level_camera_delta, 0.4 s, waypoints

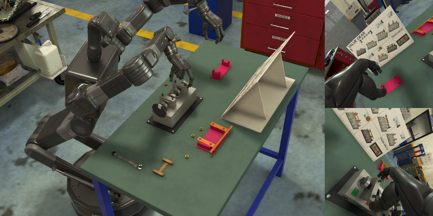R 0 1136 1444, -17 95 -27, 84 0 -54, 78, tips 14 1 124, 23 94 125, 6 93 125, -10 43 56, -22 42 51. L 165 1057 1664, 0 100 0, -82 0 58, 46, tips 14 -16 125, 24 -76 125, 6 -77 125, -10 -40 66, -21 -39 59. Camera 2119, -5 67 74, 100 7 0

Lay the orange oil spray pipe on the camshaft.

R501495500500499500508t500496500i500503500m500503500r500498509l501497507 L500500500500500500501t500500499i500500500m500500500r500500499l500500500
